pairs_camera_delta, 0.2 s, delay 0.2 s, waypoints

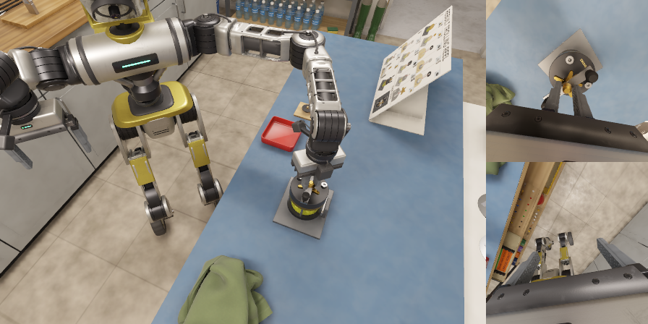R -398 -17 632, 2 61 79, -93 30 -21, 110. L 175 53 761, 2 60 80, 96 -23 15, 23. Base. Camera 793, -2 -61 -79

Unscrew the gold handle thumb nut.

R: position x=+0 y=+0 z=+0 | L: position x=+0 y=+0 z=+0 rotation rx=-0.1 ry=+0.0 rz=+0.1 grip=-13 | base forward=+0 left=+0 turn_left=+0.0
